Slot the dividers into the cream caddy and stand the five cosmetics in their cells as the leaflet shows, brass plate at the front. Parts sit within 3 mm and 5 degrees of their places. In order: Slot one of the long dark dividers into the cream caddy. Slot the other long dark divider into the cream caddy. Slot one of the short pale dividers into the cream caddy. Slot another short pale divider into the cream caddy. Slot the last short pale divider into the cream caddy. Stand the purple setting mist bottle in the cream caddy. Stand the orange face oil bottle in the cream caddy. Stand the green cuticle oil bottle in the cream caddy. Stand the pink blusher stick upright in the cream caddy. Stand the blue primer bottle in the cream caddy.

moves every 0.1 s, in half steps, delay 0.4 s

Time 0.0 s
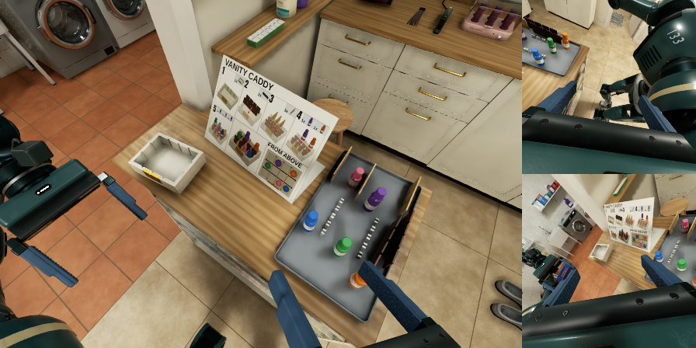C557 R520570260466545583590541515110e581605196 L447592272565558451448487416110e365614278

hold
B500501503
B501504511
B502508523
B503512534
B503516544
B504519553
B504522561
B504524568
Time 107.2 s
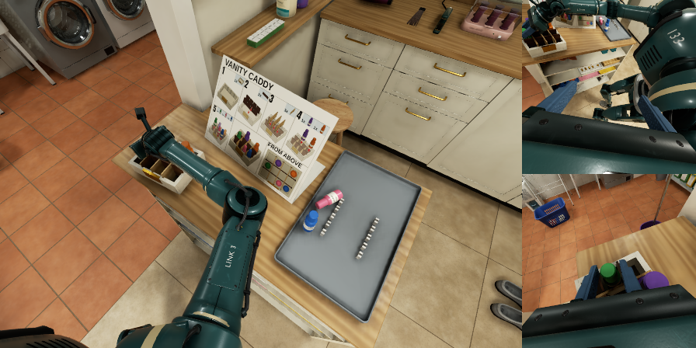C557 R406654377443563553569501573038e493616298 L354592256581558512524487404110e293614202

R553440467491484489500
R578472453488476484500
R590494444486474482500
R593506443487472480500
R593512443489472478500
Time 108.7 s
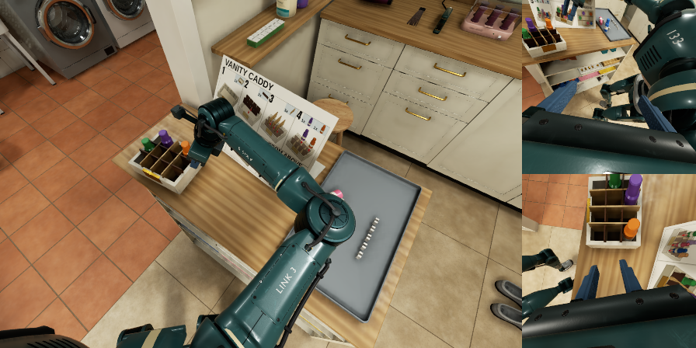C557 R465640344463592510518497598038e533599281 L354592256581558512524487404110e292614202

R608510472501476475500
R609508475503476476500
R608508477504476478500
R607508480504476478500
R609508483506476479500
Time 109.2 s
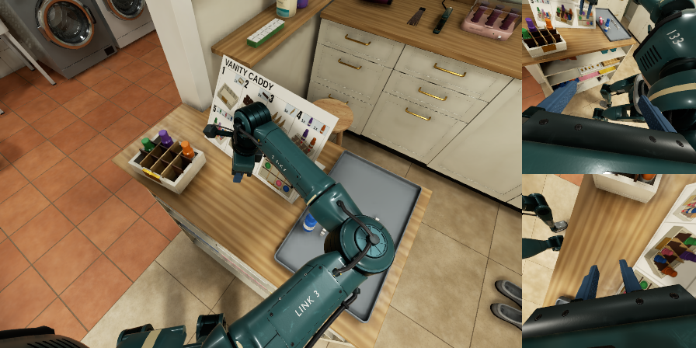C557 R492642336480598503495496600038e543596270 L354592256581558512524487404110e292614202

R611506483508476479500
R609506483508476479500
R604518484508478479500
R597534486509478482500
R576554488508484486500
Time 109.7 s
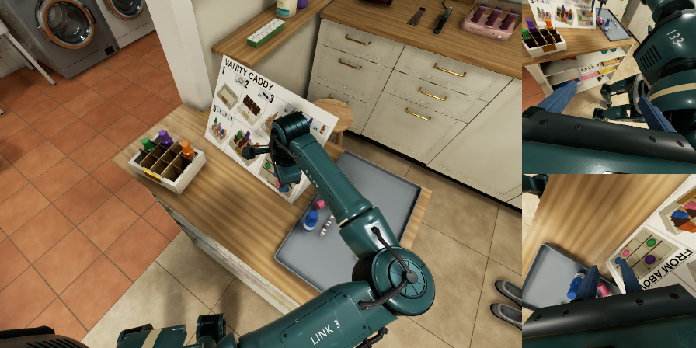C557 R522644330500600506471494596038e551594256 L354592256581558512524487404110e292614202

R552568492507490491500
R526560497503494497500
R509542498
R500522500501500498500
R498510499
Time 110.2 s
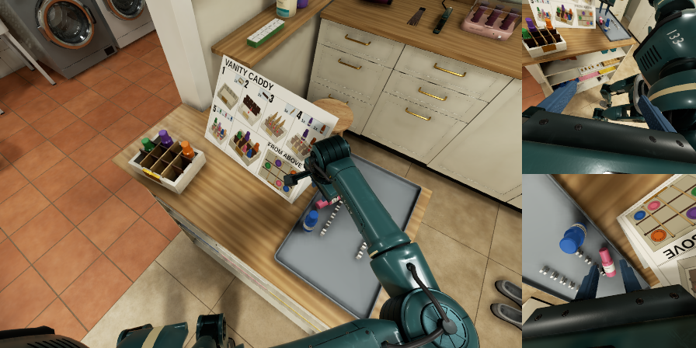C557 R546653326514598515453493588038e555592245 L354592256581558512524487404110e292614202

hold
R500500500
hold
hold
hold
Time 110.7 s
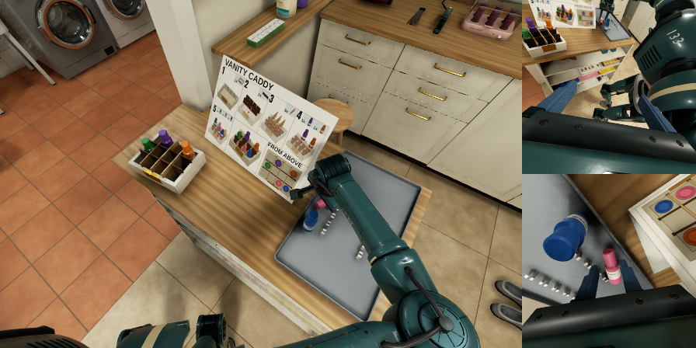C557 R549662325515598516451494587038e554593245 L354592256580558512524487404110e292614202

R499514502500500500491
R499526502
R499530502
R501524502502500501500
R501522502
R501520502
R501518502
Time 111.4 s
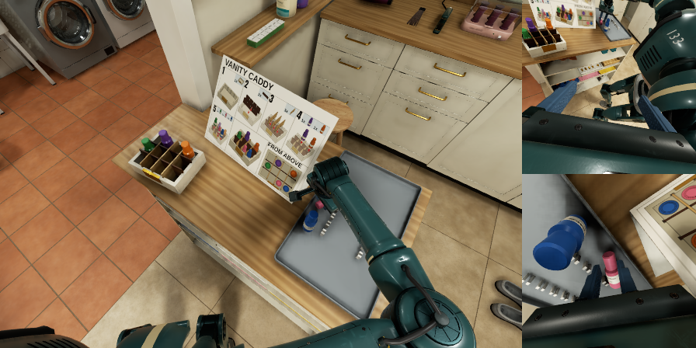C557 R549666326515598516452494587029e554593246 L354592256580558512524487404110e292614202

R501516502
R499510502
R500504500
hold
R500500500
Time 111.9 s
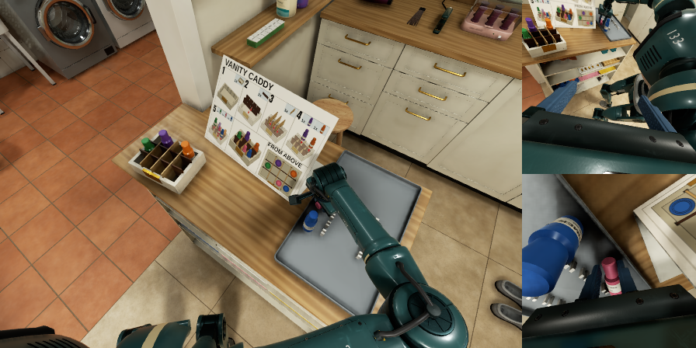C557 R549671327515598516452493587029e554595247 L354592256580558512524487404110e292614202

hold
hold
R500500500500500500471
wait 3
R500486500
R500460500
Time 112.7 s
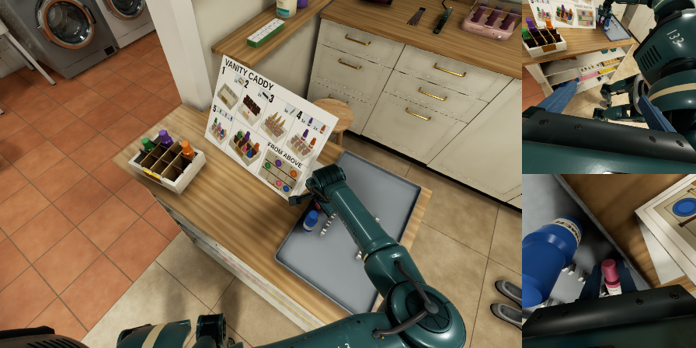C557 R549672327515597516451493587023e554595248 L354592256580558512524487404110e292614202

R494430498499502502500
R481412495496504505500
R455418489492508512500
R422442482488512521500
R400466480484516527500
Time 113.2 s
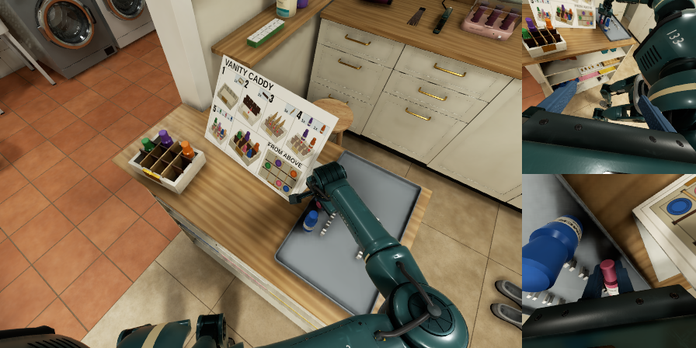C557 R548664326514598516452493587023e554593246 L354592256580558512524487404110e292614202

R395482483486518529500
R396490487487518532500e493500525
R398490492487518532500e495500526
R401490499489518532500e490504526
R404490502491518533500
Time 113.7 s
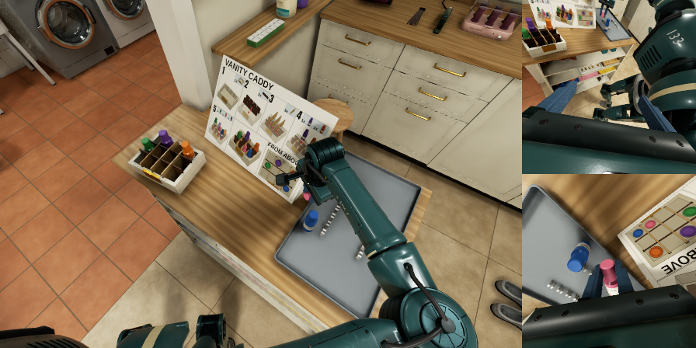C557 R527649322496600505465494593023e553593248 L354592256580558512524487404110e292614202

R409488506491518533500
R412486510493518533500
R415486513495518532500
R417488516497518532500
R417486520497518534500
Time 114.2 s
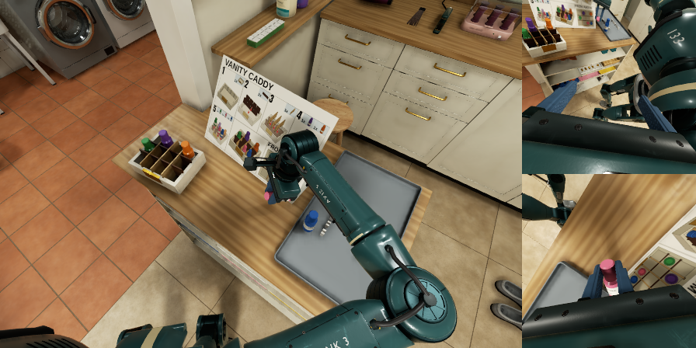C557 R501646322467594498483496598023e551594255 L354592256580558512524487404110e293614202

R421484523498518535500
R423486524499520533500
R424484526501520532500e491508516
R427484529503518532500e492508514
R429484532503518532500
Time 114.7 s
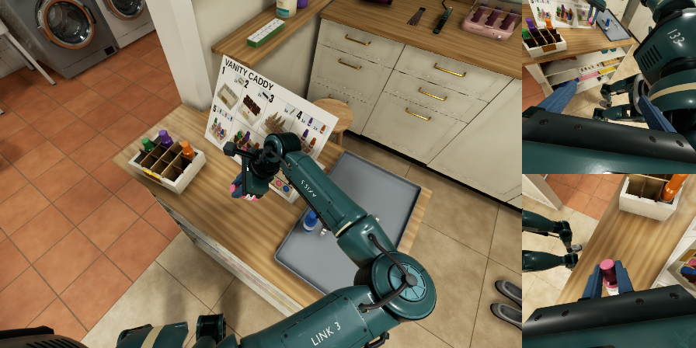C557 R480643326442581502499497600023e548597260 L354592256580558512524487404110e293614202

R431484532503520532500
R429484530505520533500
R431482530507520533500
R431482532510520532500
R433484531510520530500
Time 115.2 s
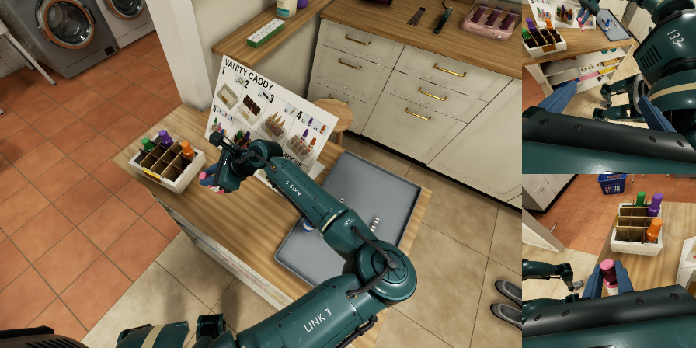C557 R457638335420557517520499598023e545601265 L354592256580558512524487404110e293614202

R437484530510518530500
R449486525509516526500
R464490517506512516500
R478492511504506509500
R491498504503502505500
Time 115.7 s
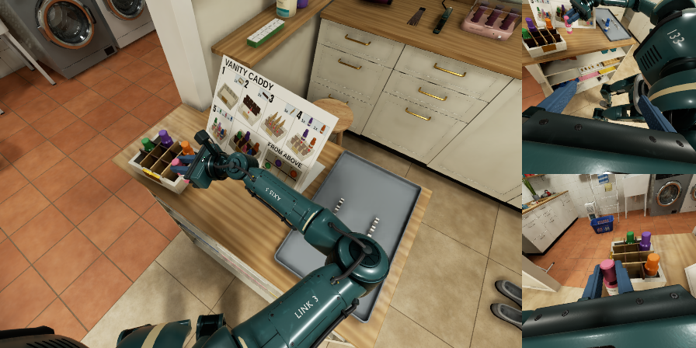C557 R439634344412530536538500593023e540610271 L354592256580558512524487404110e293614202

R498500501
hold
hold
hold
hold
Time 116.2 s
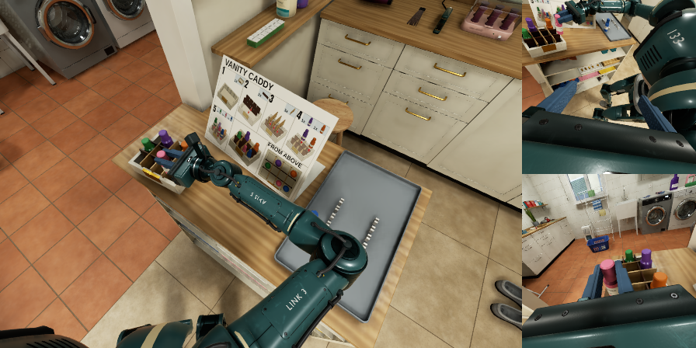C557 R433633346412520542543500590023e537614272 L354592256580558512524487404110e293614202

hold
R479504515
R458508530
R448510535
R453512535
R466516526
R482524514
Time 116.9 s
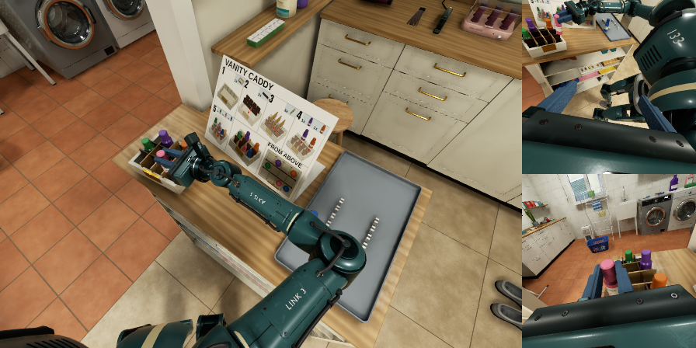C557 R430633349412520542543500590023e533615276 L354592256580558512524487404110e293614202

R495532505
R500538500
R500542500
R500546500498500499500
R500546500
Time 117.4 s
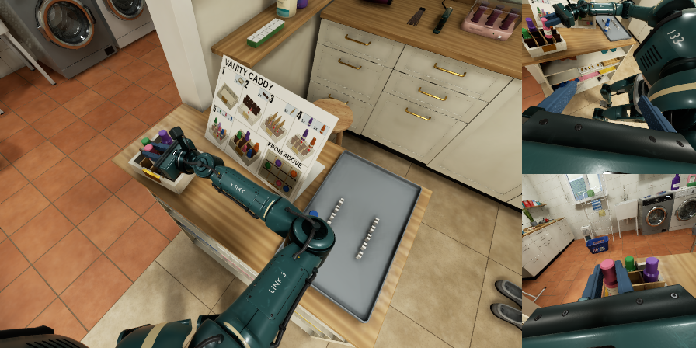C557 R421638355412520542543500590023e524620281 L354592256580558512524487404110e293614202

R500542500
R498532499
R500520500
R500508500
hold
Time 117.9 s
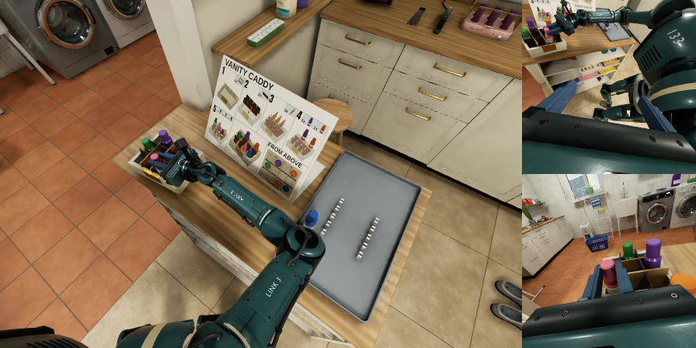C557 R421650355412521542543501590023e521629278 L354592256580558512524487404110e293614202

hold
R500500500500500500519
hold
hold
hold
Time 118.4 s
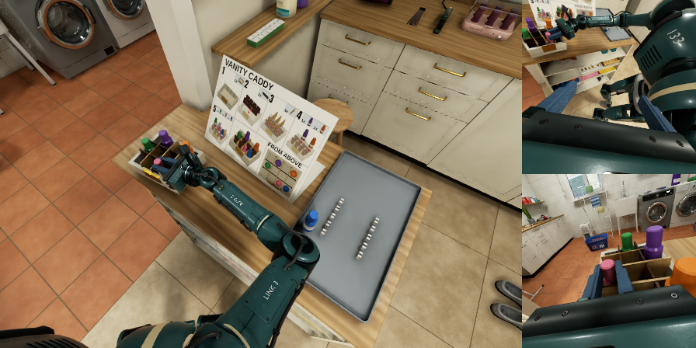C557 R421654355412521542543501590023e520631278 L354592256580558512524487404110e293614202

hold
hold
R500488500
R500464500
R512442495501502498500e533442516
R532430488499504496500
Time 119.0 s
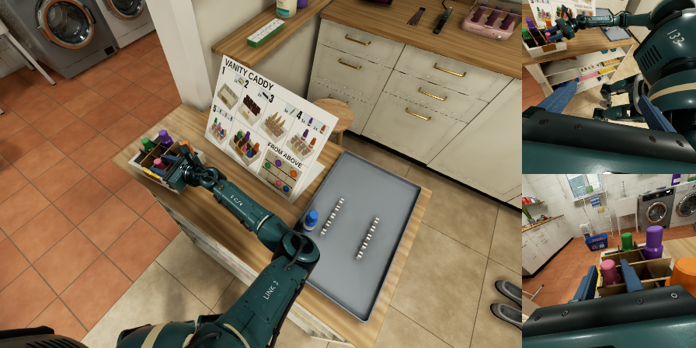C557 R421654355412521542543501590042e520631278 L354592256580558512524487404110e293614202

R558444479497506495500
R582474467496508493500
R596496463494510490500
R598502461494510490500
R596506461494510490500
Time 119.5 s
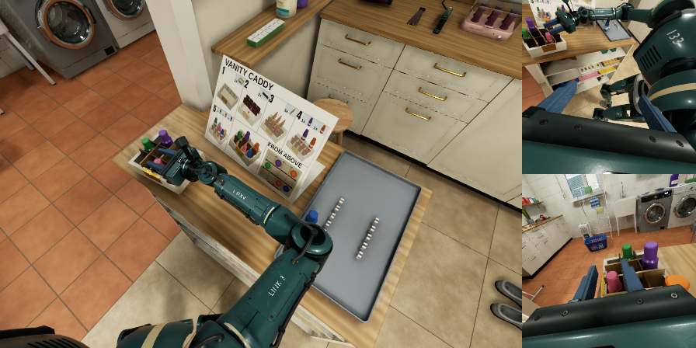C557 R428640353414523544546500589042e530616278 L354592256581558512524487404110e292614202

R598506461494510490500
R598506461493510490500
R598506461493510490500
R598504461494510492500
R598504461494510492500
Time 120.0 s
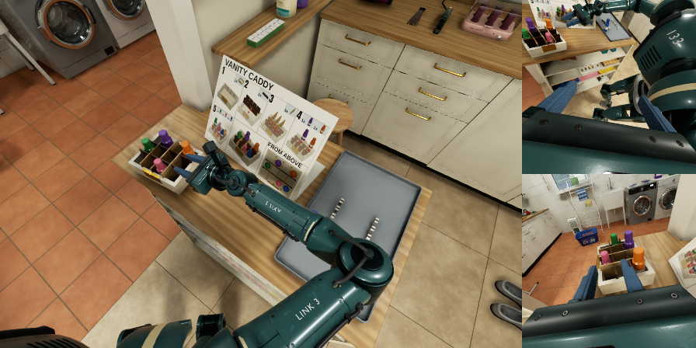C557 R452640343420533551554500584042e547604260 L354592256581558512524487404110e292614202

R598506461493510490500
R598506463493512490500
R598506461492512492500
R598504461492510492500
R600504462492510492500
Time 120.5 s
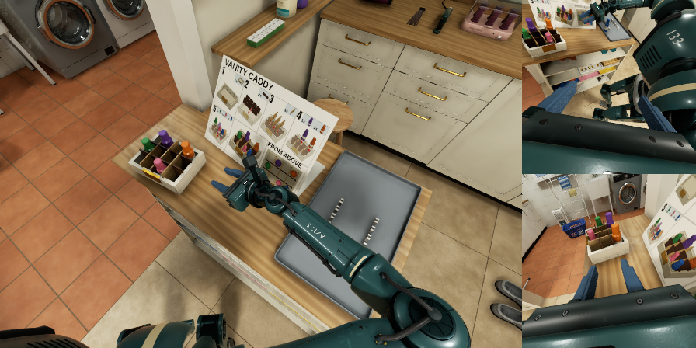C557 R479641332429543556562500578042e556590240 L354592256581558512524487404110e292614202

R601506460492510492500
R601506460492512492500
R599506459492512492500e492478448
R596506463491510493500
R591504463491510493500
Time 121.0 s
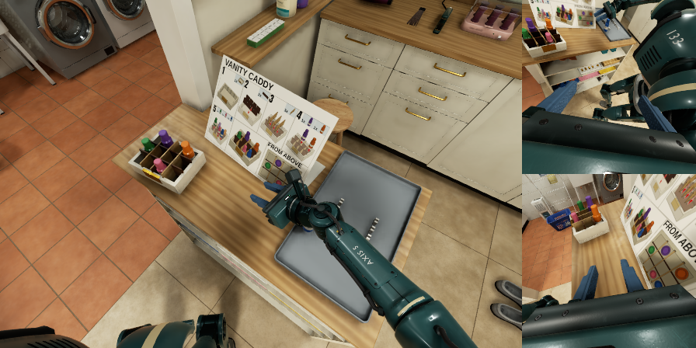C557 R507642321440553560570500571042e556577223 L354592256581558512524487404110e292614202

R577504470493508494500
R554504478495506495500
R530502488497504497500
R512502495
R504500499
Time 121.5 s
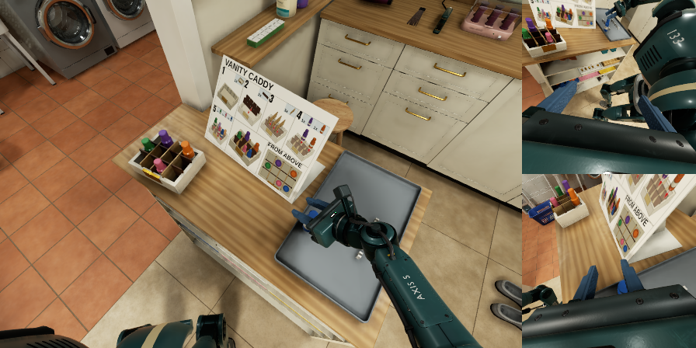C557 R534644310450561561578500563042e553572212 L354592256580558512524487404110e293614202

hold
hold
hold
hold
Re502518492
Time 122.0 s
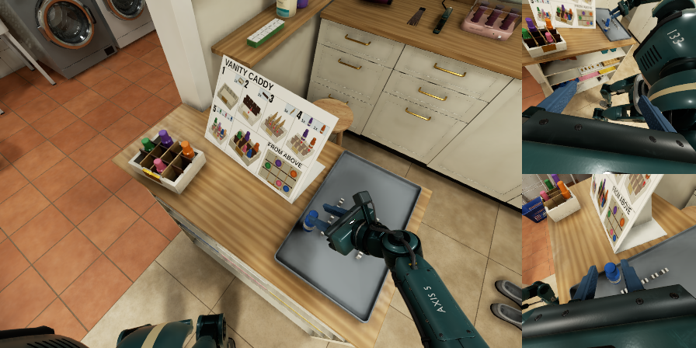C557 R539644308452563561579500562042e553572211 L354592256581558512524487404110e292614202

Re503530482
Re502530484
Re502528486
Re501528488
Re501526490
R500500500
hold
